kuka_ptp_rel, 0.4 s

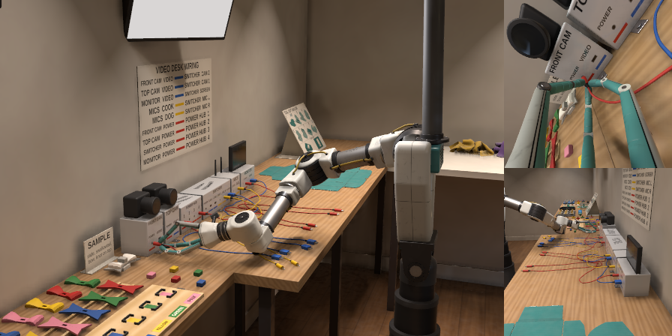R joints 76 17 -114 87 -8 -67 -66, 784 50 38, 95 7 -31, -31 -2 -95, 6, tips 0 -13 200, 7 4 201, -6 5 200. Torso joints 341. Base. Camera -145 1704 717, 35 -91 -22, -93 -36 0

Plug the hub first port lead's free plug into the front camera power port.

PTP_REL {A1 0.02, A2 -0.12, A3 0.04, A4 -0.05, A5 0.09, A6 -0.05, A7 -0.07}
GRIP(0.0)
SET_middle({middle_x -3.7, middle_y 5.4, middle_z 1.4})
